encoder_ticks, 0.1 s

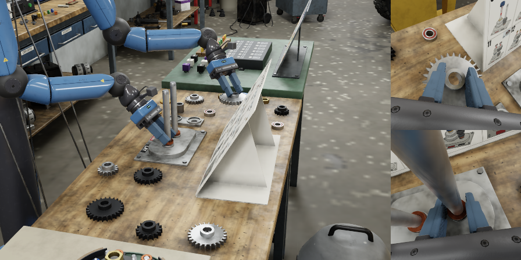R joints -45 -3 87 -42 -59 -113, 477 -5 54, 73 -9 -68, -13 -99 0, 32. L joints 22 17 73 43 -70 110, 628 279 111, 55 -47 -69, -65 -76 0, 33. Torso joints 797. Base. Camera 941 -1332 734, -25 87 -43, 96 26 -2
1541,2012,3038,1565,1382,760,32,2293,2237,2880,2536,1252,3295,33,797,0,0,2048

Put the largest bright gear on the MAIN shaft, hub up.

1540,2013,3030,1561,1386,767,48,2262,2179,3048,2527,1165,3360,0,797,0,0,2048
